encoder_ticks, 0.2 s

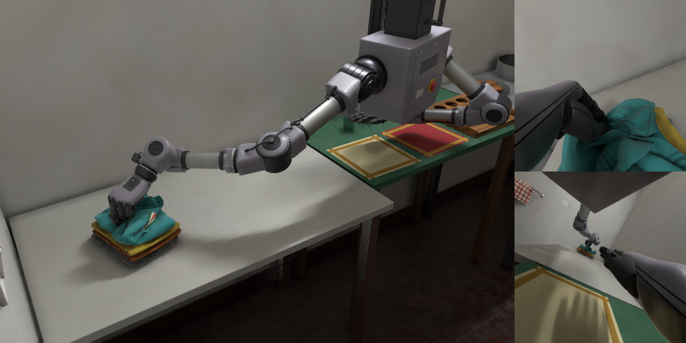R joints -61 14 141 -96 60 96, 108 -39 862, 9 60 -80, 36 72 59, 29, tips 55 104 74, 30 143 97, 5 154 102, -20 144 98, -44 122 85. L joints 9 67 56 16 -63 81, 342 913 895, 8 27 -96, 10 -96 -26, 0, tips 14 -37 125, 21 -51 126, 5 -50 126, -12 -43 56, -28 -40 51. Torso joints 349. Base. Camera -676 1438 1703, 58 -63 -52, -74 -67 -2
1359,2202,3649,951,2730,3145,29,55,104,74,30,143,97,5,154,102,-20,144,98,-44,122,85,2154,2812,2685,2235,1337,2966,0,14,-37,125,21,-51,126,5,-50,126,-12,-43,56,-28,-40,51,349,0,0,2048

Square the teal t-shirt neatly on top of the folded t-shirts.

1359,2203,3649,951,2730,3145,29,55,104,74,30,143,98,5,153,102,-20,144,98,-44,122,85,2171,2803,2670,2223,1343,2956,0,21,-80,101,19,-27,114,5,-30,113,-12,-42,56,-28,-40,51,349,0,0,2048
